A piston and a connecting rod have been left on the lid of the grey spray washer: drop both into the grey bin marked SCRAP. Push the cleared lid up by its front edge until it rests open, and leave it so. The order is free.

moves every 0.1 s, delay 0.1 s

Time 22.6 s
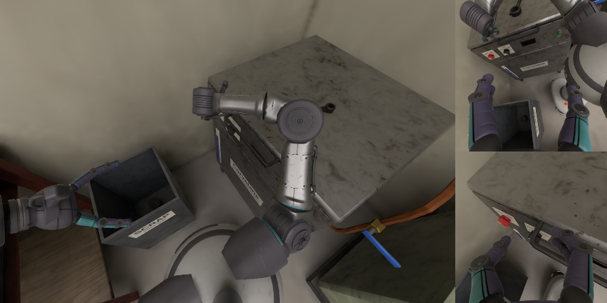C558 R502606360531571563589502454049t500470596i508530597m492530597e539570311 L455570273558567546534532411083t500550596i508451597m492451597e407574215

R551489507497518501500
R551490506497517501500
R551491505498517502500
R552491503498518502500
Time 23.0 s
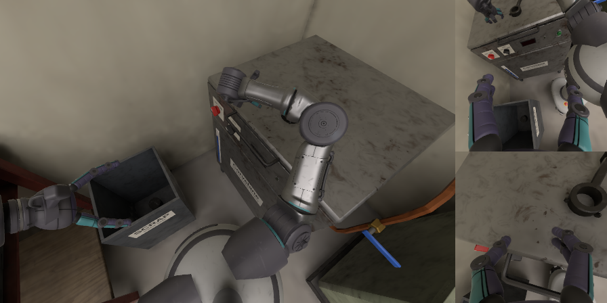C558 R524601362544575549574501433049t500470596i508530597m492530597e550571309 L455570273558567546534532411083t500550596i508451597m492451597e407574215

R553492502498518502500
R552493502498518502500
R550494501498517502500
R547495499499516501500
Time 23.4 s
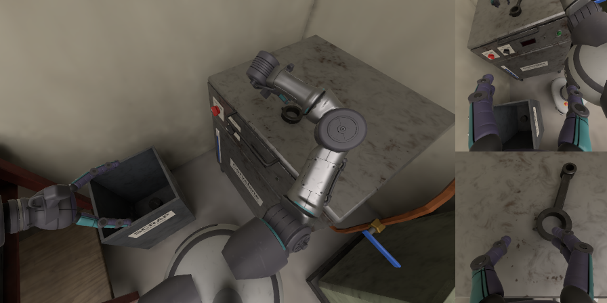C558 R546598363553578534554501416049t500470596i508530597m492530597e559574307 L455570273558567546534532411083t500550596i508451597m492451597e407574215

R541496498499514501500
R534497498499511501500
R525497498500508501500
R518498499500506500500
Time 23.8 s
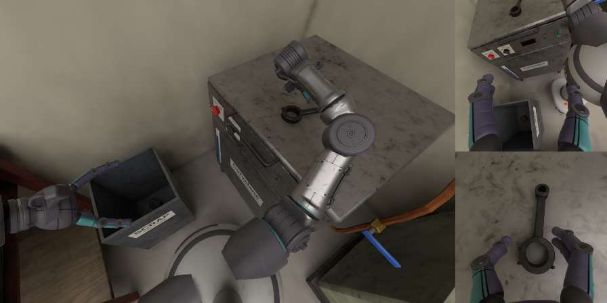C558 R564596363556580521535500406049t500470596i508530597m492530597e564576306 L455570273558567546534532411083t500550596i508451597m492451597e407574215

R509499500500503500500
hold
hold
R500499499
